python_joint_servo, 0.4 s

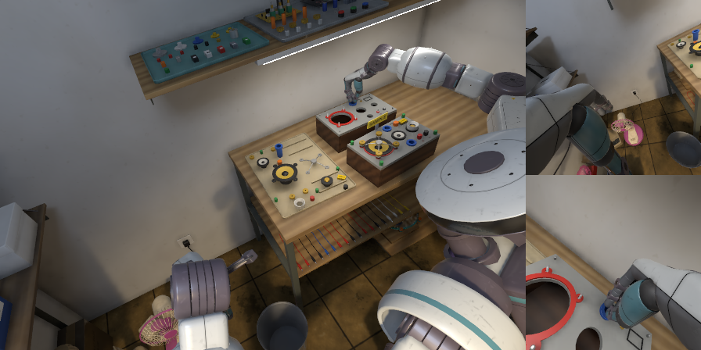R joints 139 71 -96 80 81 -62 20, 840 -622 143, -1 1 -100, 99 -16 -1, 0, tips 22 48 153, 34 65 155, 9 64 155. L joints 39 82 40 129 88 -99 33, 513 456 294, 0 0 -100, -100 0 0, 119, tips 21 14 152, 30 -130 154, 6 -130 154. Torso joints 270. Base. Camera 130 503 944, 59 -42 -69, -69 -71 -16
right.servo_j([2.427, 1.246, -1.671, 1.392, 1.420, -1.076, 0.346])
right.gripper.move(0.000)
right.move_thumb(0.022, 0.048, 0.153)
right.move_index(0.034, 0.065, 0.155)
right.move_middle(0.009, 0.064, 0.155)
left.servo_j([0.685, 1.424, 0.707, 2.247, 1.539, -1.725, 0.584])
left.gripper.move(0.119)
left.move_thumb(0.021, 0.014, 0.152)
left.move_index(0.030, -0.130, 0.154)
left.move_middle(0.006, -0.130, 0.154)
torso.move(0.270)
base.move(0.000, 0.000, 0.000)

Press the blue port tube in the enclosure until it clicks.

right.servo_j([2.395, 1.246, -1.672, 1.385, 1.418, -1.046, 0.344])
right.move_thumb(0.025, 0.073, 0.143)
right.move_index(0.031, 0.052, 0.149)
right.move_middle(0.007, 0.053, 0.148)
left.servo_j([0.683, 1.433, 0.700, 2.245, 1.540, -1.716, 0.588])
